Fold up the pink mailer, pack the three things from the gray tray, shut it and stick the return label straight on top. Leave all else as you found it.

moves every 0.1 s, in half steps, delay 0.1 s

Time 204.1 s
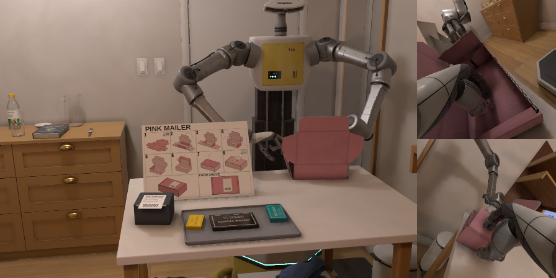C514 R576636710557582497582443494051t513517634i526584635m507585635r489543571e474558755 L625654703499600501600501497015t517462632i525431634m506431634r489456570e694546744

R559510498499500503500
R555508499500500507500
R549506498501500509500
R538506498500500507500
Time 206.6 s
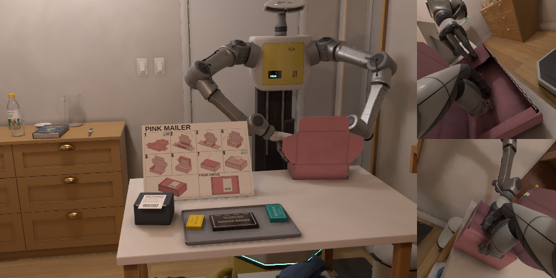C514 R590641709532595498595468493033t515526634i525574635m507576635r489544567e488551742 L625654703499600501600501497015t517462632i525431634m506431634r489456570e694545744

R504506499500500510500t498504500m500497500
R504506499500500510500t498504499m500498500r500501498
R504506499501500509500t498504499r500501498
R504506499502500511500t498503499i500499500
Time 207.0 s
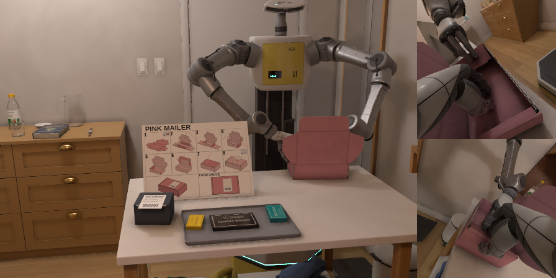C514 R590642709524597498597476493030t515527634i526572635m507574634r489545565e492547739 L625654703499600501600501497015t517462632i525431634m506431634r489456570e694545744

R504506499502500511500t498502500m500500501
R507506500500500510500t498501500i500501500m500501501r500499501
R506506501500500510500t499500500r500499502
R506506501501500512500t499501500r500499503
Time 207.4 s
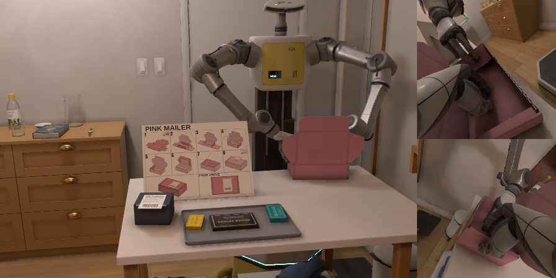C514 R591643709518598499598482493030t515526634i526572635m507574635r489545564e495544737 L625654703499600501600501497015t517462632i525431634m506431634r489456570e694545744

R506506501501500512500t499501500r500499503
R504506499501500512500t499501500
R504506499501500512500t500501500r500500502
R504504499501500509500
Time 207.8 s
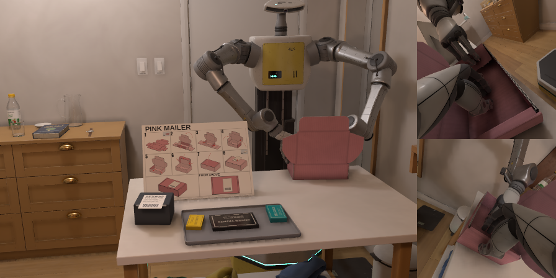C514 R591644709510600499599490493032t514525634i526572635m507575635r489544568e501539734 L625654703499600501600501497015t517462632i525431634m506431634r489456570e694545744

hold
Rt500501500r500500501
hold
hold
R498502501500498493500t499503499i500499500
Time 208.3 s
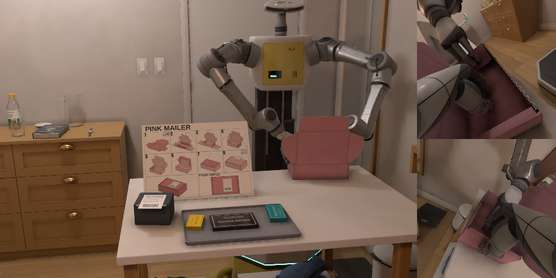C514 R591644709507600500599493493033t514525634i526572635m507575635r489544570e503538733 L625654703499600501600501497015t517462632i525431634m506431634r489456570e694545744

R496502501500498483500t500508499i500497500m500497499
R491504501499498474500t499508499r500500498
R489504502497498471500t499508499i499496500m500497499
R491504504498498470500t499508498i499494499m500496499r500500497
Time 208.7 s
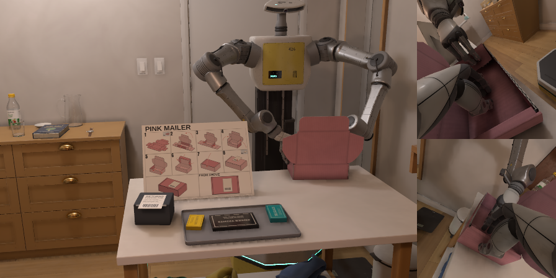C514 R591644709517599500598483494030t515527634i526572635m507574635r489544569e497544736 L625654703499600501600501497015t517462632i525430634m506431634r489456570e694545744

R492506503498498470500t499508498i499493498m500496499
R492506503497498468500t499510498i500493498m500496499r500501497
R492506503497498468500t498510498m500497499
R494508502498498470500t498510498i499494499m500497500r500501497
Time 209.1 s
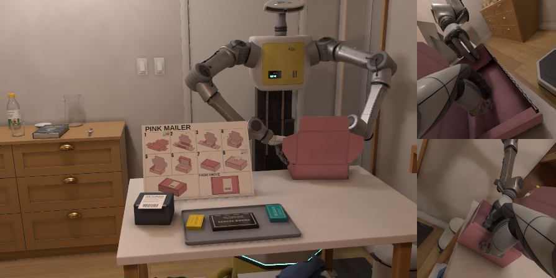C514 R589645709537593499593463496023t515530633i525569635m507570634r489544566e488556744 L625654703499600501600501497015t517462632i525431634m506431634r489456570e694545744

R497512502499498474500t498510497i499493498m500496499r500501497
R499522503t497505499i499497500m500498500
R504530502t496501500i500499500m499500500r500501498
R506528501502500506500t496499501m500502501
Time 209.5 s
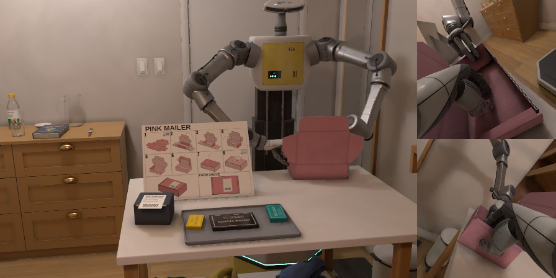C514 R588646710552585499585448497017t516535632i525568635m507568634r489546562e485564749 L625654703500600501600500497015t517462632i525431634m506431634r489456570e694545744

R508522502500500514500i500499499r500500501
R508522502502500521500t499499500r500498503
R508524502505500521500t499498500i500499500m500501500r500498504
R511524502506500523500i500499500r500498505
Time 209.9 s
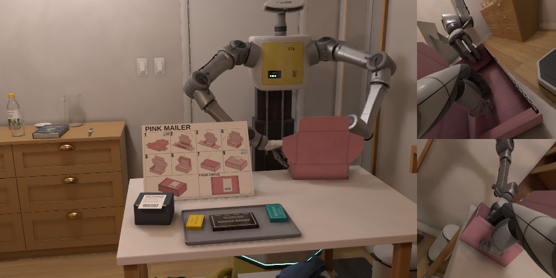C514 R588647709545589497589455498022t516532633i526570635m507571635r489545561e487561747 L625654703500600501600500497016t517463632i525431634m506431634r489456570e694546744

R514526503507500524500t499497501i500502500m500501500r500499508
R514526503507500524500i500503500r500499509
R511522502506498520500r500499509
R508522504506498513500i500501500r500500509
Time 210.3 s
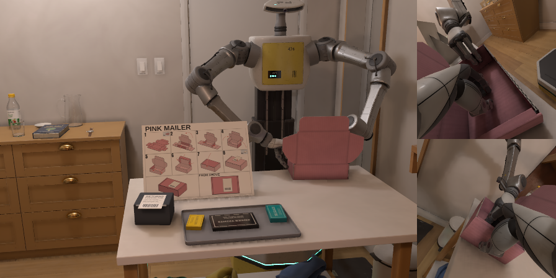C514 R589648709533594496594467497026t515529634i526571635m507572635r489543564e489557743 L625654703500600501600500497016t517463632i525431634m506431634r489456570e694546744

R508522504507498507500r500500510
Rr500501510
Rr500501510
Rt500503500i500499500m500499500r499503508
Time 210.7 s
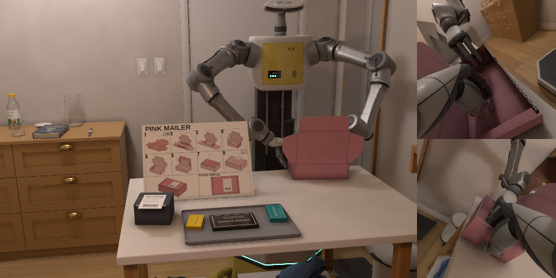C514 R589648709529596496596471497027t515529634i526572635m507572635r490541568e490555742 L625654703500600501600500497016t517463632i525431634m506431634r489456570e694546744

R507520503507498510500t501506500i500496500m500495500r499502504
R507516503509498516500
R509512503508498519500t501505500i500496500m500495500r500501503
R508508504508498519500t501505500i500496500m500495500
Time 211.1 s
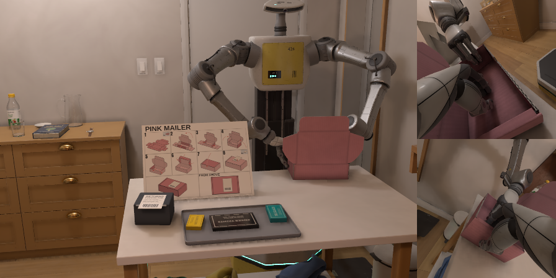C514 R588648709522598497598478496017t516534635i526568635m507567635r489542567e493550739 L625654703500600501600500497016t517463632i525431634m506431634r489456570e694546744

R507506503505498518500t500500499i500496500m500501500
R505502504505498518500t500500499i500496500
R502500503505500518500t501509497i499498499m500496498r500501503
R502496503505500518500t502520494i498492497m499489496r500501500
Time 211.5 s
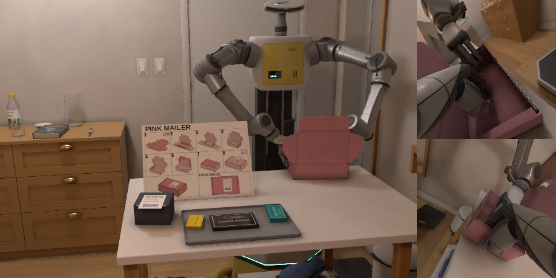C514 R589648709512599499599488497016t516534634i526566636m507568635r489543569e498544736 L625654703500600501600500497016t517463632i525431634m506431634r489456570e694545744

R501494502502498518500t503529489i498487495m499485494r500501497
R503492501501498516500t503529488i498486495m499486494
Rt502527488i499491497r500500497
R504492502501500504500t502527488r500500497
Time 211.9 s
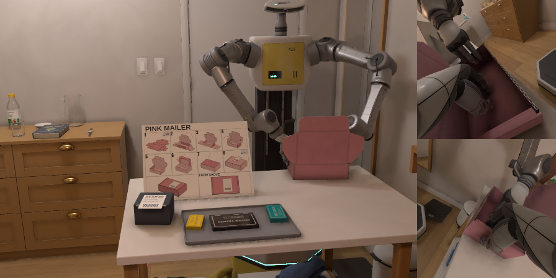C514 R588647709500600500600500497004t517541633i525561634m507561633r489544566e507535732 L625654703500600501600501497016t517463632i525431634m506431634r489456570e694545744

Rt502527487i498490496m499489495
Rt502528488r500501497
Rt502526489i498490496m499489495r500501497
R503500501t501523491i499492497m500490496
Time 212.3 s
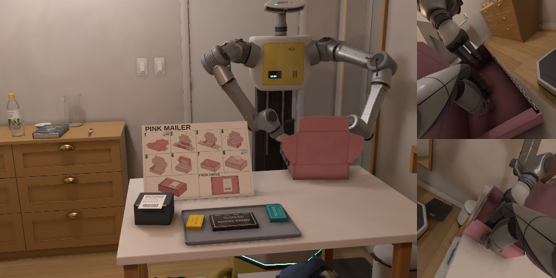C514 R588647710500600500600500497004t517541633i525561634m506561634r489545563e507534731 L625654703500600501600500497016t517463632i525431634m506431634r489456570e694545744

R503506501t500521492i499493498m500492497r500501498
R503510501t500519492i499494498m500493497
R503516501t500519493i499495499r500502499
R501522502t499518493m499494498
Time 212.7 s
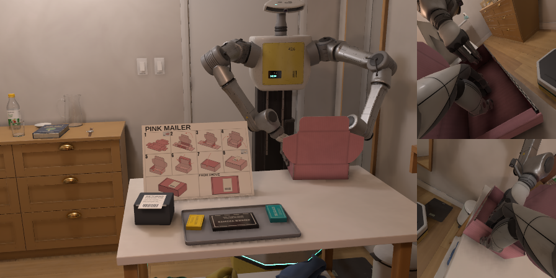C514 R588648710500600500600500497004t517540634i525561634m507561634r489546560e507535731 L625654703500600501600500497016t517463632i525431634m506431634r489456570e694545744

R501526502t499518494i500496499m499495499
R501528502t499517494
R500528500t502517494i499496498m500494498
R498532501t502517494
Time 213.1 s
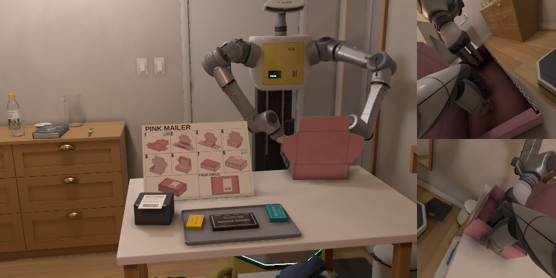C514 R588649710500600499600500497004t517539634i525560634m506560634r489547559e508537731 L625654703500600501600500497016t517463632i525431634m506431634r489456570e694546744

R498536501t502518494
Rt502518494m500496498
R497534502t502518494
Rt502518494
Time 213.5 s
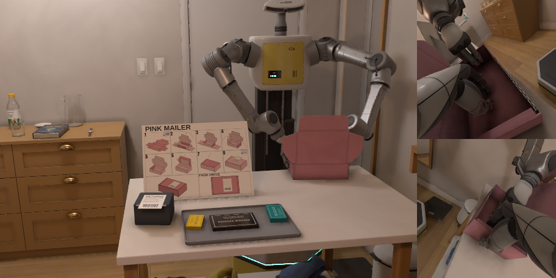C514 R589650709500600498600500498005t516538634i524559633m507559634r489547558e508537731 L625654703500600501600500497016t517463632i525431634m506430634r489456570e694546744

Rt502518493
R497532502t502518493
Rt502519494
Rt502519494
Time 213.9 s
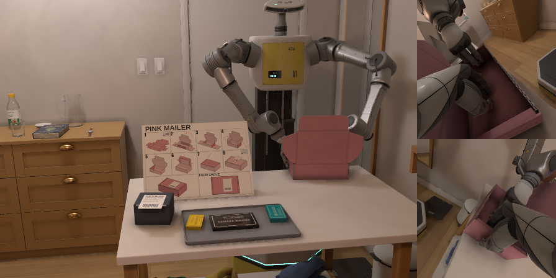C514 R589650709499600498600501498005t516538634i524559633m507558633r489547558e508538731 L625654703500600501600500497016t517463632i525431634m506430634r489456570e694546744

Rt502519494
Rt501515496i500498500m499497499r500500502
R497526502t501506499i500499500m500499500r500500501
R497520502t500500499i500501500m500501500r500500501
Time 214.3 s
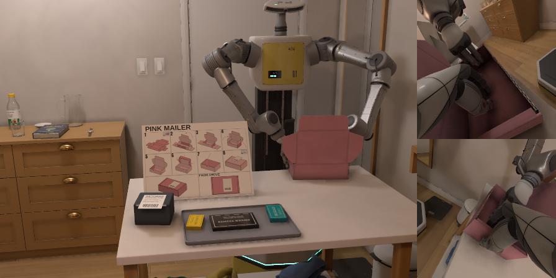C514 R589650709499600497600501498005t516537634i524559634m507558633r489547558e508538731 L625654703500600501600500497016t517463632i525431634m506430634r489456570e694546744

R495514503t500500499r500500501
R495508503t500500499i500502500r500500501
R495506503i500502500m500502500
Rt500499500i500503500m500503500
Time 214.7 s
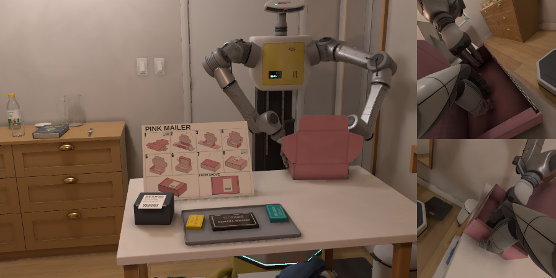C514 R589650709499600499600501498009t516535634i524561633m507560633r489547557e508537731 L625654703499600501600501497016t517463632i525431634m506430634r489456570e694545744

Rt499495500i500508501m500509501r500499504
Rt499491500i501511501m500511501r500497509
R497500502t499494500i501509501m500510501r500497510
R496494501i501505501r500498513
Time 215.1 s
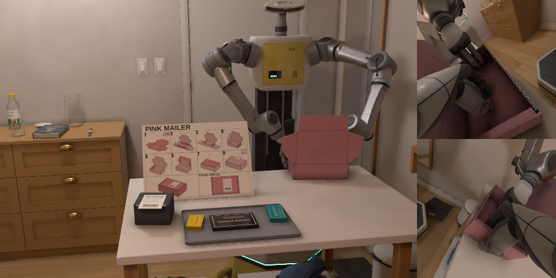C514 R589649710500600499600500497025t515529634i525570634m507570634r490545561e508537731 L625654703500600501600501497016t517463632i525431634m506430634r489456570e694545744

R497488499m500502501r499500512
R497480499r499501510
R500470500r500501504
R501460497r500500498
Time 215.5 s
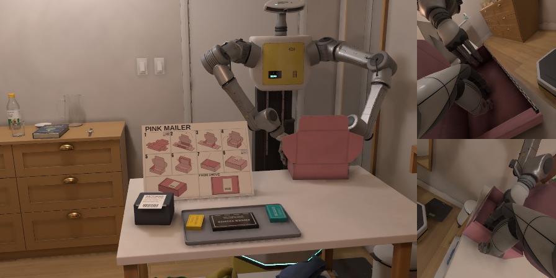C514 R588646710500600500600500497030t515527634i526573635m507573635r489544576e507534731 L625654703500600501600500497016t517463632i525431634m506430634r489456570e694545744

R498442494r500499496
R492424491502502499500i500501500r500499496
R465426495501510497500
R430442504500518493500
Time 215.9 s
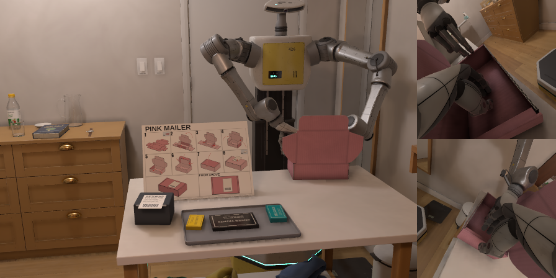C514 R587633708501600500600499496030t515527634i526573635m507573635r489543572e506523732 L625654703500600501600501497016t517463632i525431634m506430634r489456570e694545744

R406458511499524491500
R395466514498526489500
R397470512498528489500
R397470512498528489500
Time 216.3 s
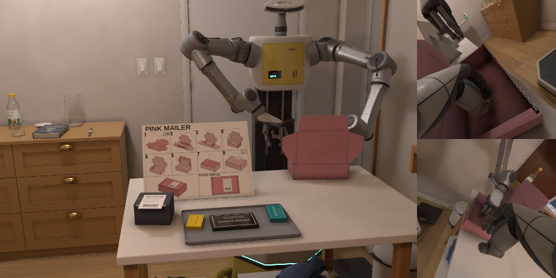C514 R568624710507600497597493479030t515527634i526574635m507573635r489543571e484519743 L625654703500600501600500497016t517463632i525431634m506431634r489456570e694545744

R397470512498526489500
R401470512498526489500
R417474511499522491500
R438482509501518494500
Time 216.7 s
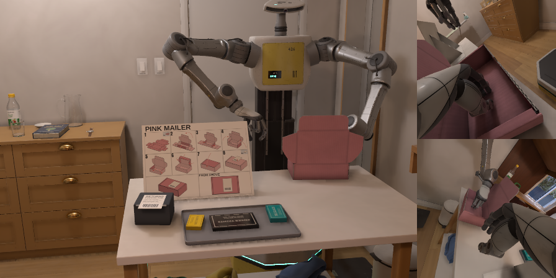C514 R545616712514599493590484459030t515527634i526574635m507573635r489543571e459520768 L625654703500600501600500497016t517463632i525431634m506431634r489456570e694545744

R466490504501510497500
hold
hold
hold
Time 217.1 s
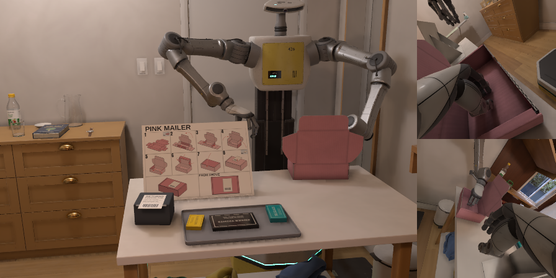C514 R541615713516599493588483456030t515527634i526574635m507573635r489543571e456520772 L625654703500600501600500497016t517463632i525431634m506431634r489456570e694545744

hold
Rt501508500i501511501m500505501r500500501
Rt505528497i502534499m500525505r500497514
Rt510553486i503560486m500559498r497523549
Rt514566469i502564472m498574483r493577553
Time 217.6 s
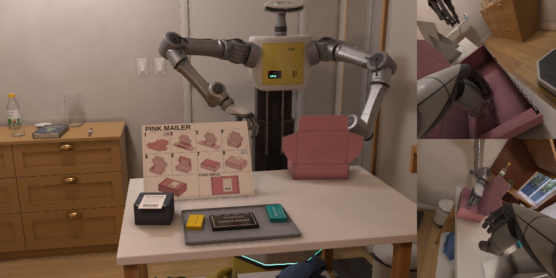C514 R541615713515599493588483456033t518544633i527597636m507590640r489540581e456520772 L625654703500600501600500497016t517463632i525431634m506431634r489456570e694545744

Rt511550471i501544473m498562472r492610518
Rt506525481i500520483m498533477r495585488
Rt502506494i500507493m499513488r499538480
Rt501504496i500503496m500505495r500511491
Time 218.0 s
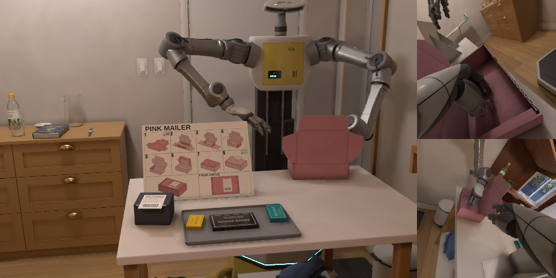C514 R541615713515599493588483456039t529601605i529652608m505661615r481644617e456520772 L625654703500600501600500497016t517463632i525431634m506431634r489456570e694545744

R503502498r500506494
R509518484499506498500
R515540468498514497500
R522564451495522493500m500500499r500501499
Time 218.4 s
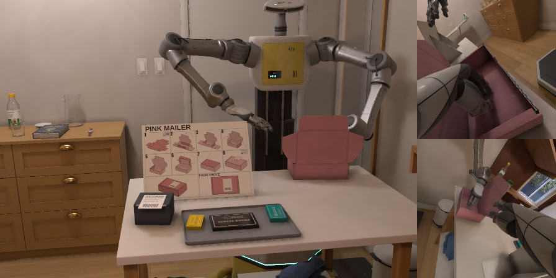C514 R542617711516598492587482453040t530604602i529655604m505666610r481656606e456526771 L625654703500600501600500497016t517463632i525431634m506431634r489456570e694545744

R527576438494526492500
R532582434493528493500m499500500
R540576438493528493500
R553554461495524496500
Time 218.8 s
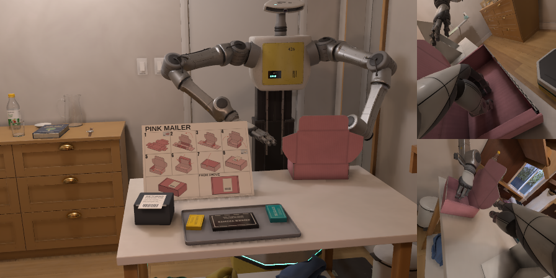C514 R547631700519597487578477441040t530604601i529655604m505666610r481657605e458547770 L625654703500600501600500497016t517463632i525431634m506431634r489456570e694545744

R565528489496518498500
R557512524496520501500
R539508551497522499500
R529506560498524501500i501500501
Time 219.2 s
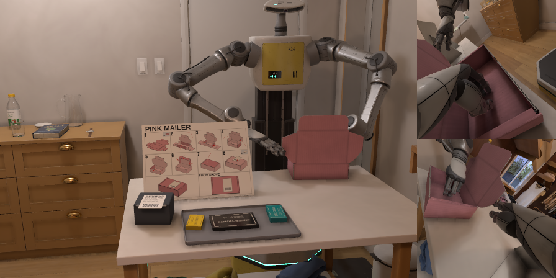C514 R557638696518597483567475430040t530604601i528655604m504666610r481657605e464568771 L625654703500600501600500497016t517463632i525431634m506431634r489456570e694545744

R531506556498524501500e511560534
R537504550498524501500
R543504545498522501500i504500500
R550502538499522503500i504500500
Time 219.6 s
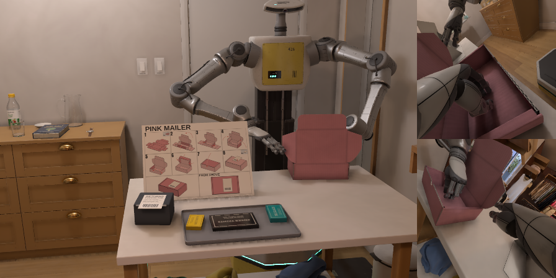C514 R563639708515597479552474418040t530604601i526655604m504666610r481657605e467584781 L625654703500600501600500497016t516463632i525431634m506431634r489456570e694545744

R554500533499522503500i505500500
R555500528499524503500
R557500524501524502500
R560498517501522502500e570552481
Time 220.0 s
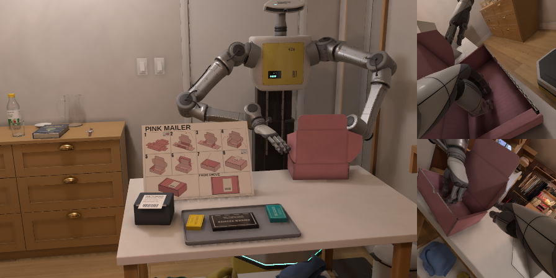C514 R571639714512596476538474412040t530604601i529656604m504666610r481657605e474593782 L625654703500600501600500497016t516463632i525431634m506431634r489456570e694545743

R561498511499522503500e576548477
R561500507499522503500i505499499e580544479
R554500504499518503500e574538484
R516496509499502503500i506499499
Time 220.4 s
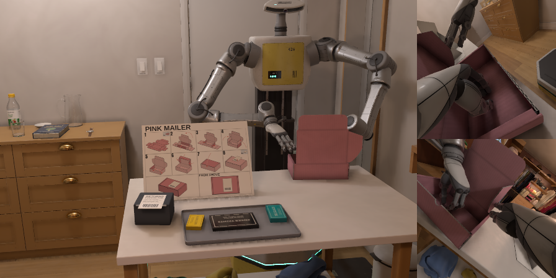C514 R582639716507597475522474406040t530604601i527655605m504666610r481657605e489604779 L625654703500600501600500497016t516463632i525431634m506431634r489456570e694545743

R469496514501488504500i505501497
R433496519501478502500i504503495
R420494525502474499500i502504493e394434534
R419490534500472500500i501505492e392424540
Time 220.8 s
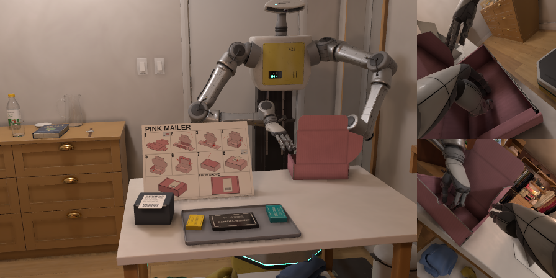C514 R576638719508597475528474407038t530604601i532652608m504666610r481657605e478599784 L625654703500600501600500497016t517463632i525431634m506430634r489456570e694545744

R425488542500474500500i498504494e401422546
R439490542502478499500i497502497
R453490534503484501500
R475494520503490501500i499502498
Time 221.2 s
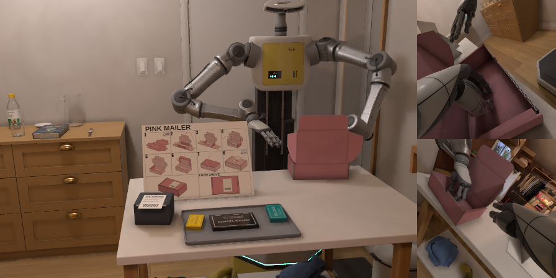C514 R563636727512596476542474413039t530604601i530654606m504666610r481657605e464587791 L625654703500600501600500497016t517463632i525431634m506431634r489456570e694545744

Ri500503496
R503500501500500500500
Ri500502497
Ri500502498
